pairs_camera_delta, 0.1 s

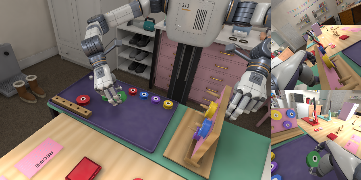R -67 26 708, 44 72 54, 0 60 -80, 51, tips 15 13 125, 24 79 126, 6 79 125, -10 42 56, -22 42 51. L 296 67 555, -31 85 42, 43 -27 86, 46, tips 15 -16 124, 23 -77 125, 7 -77 125, -10 -40 66, -21 -39 59. Base. Camera 535, 6 -79 -60

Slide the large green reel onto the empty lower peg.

R: position x=+29 y=+1 z=-4 rotation rx=+0.9 ry=+9.3 rz=-3.0 grip=-15 thumb thumb_x=+0 thumb_y=+13 thumb_z=-1 index index_x=-1 index_y=-6 index_z=+0 middle middle_x=+0 middle_y=-6 middle_z=-1 ring ring_x=-1 ring_y=+0 ring_z=+1 little little_x=+1 little_y=-1 little_z=+1 | L: position x=+0 y=+0 z=+0 grip=-1 thumb thumb_x=+0 thumb_y=+1 thumb_z=+0 index index_x=+0 index_y=-1 index_z=+0 middle middle_x=+0 middle_y=+0 middle_z=+0 ring ring_x=+0 ring_y=+0 ring_z=+0 little little_x=+0 little_y=+0 little_z=-1 | base forward=+0 left=+0 turn_left=+0.0
